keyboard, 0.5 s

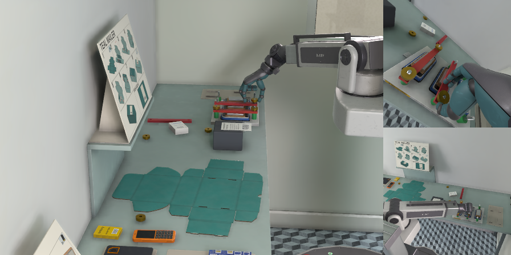R 262 871 2553, 0 100 -1, -100 0 9, 46, tips 14 16 122, 24 77 123, 6 77 123, -9 32 79, -18 32 70. Base. Camera 941, 0 37 93, 100 0 0

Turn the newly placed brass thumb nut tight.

> a35 w5 x5 thumb 1 3 0
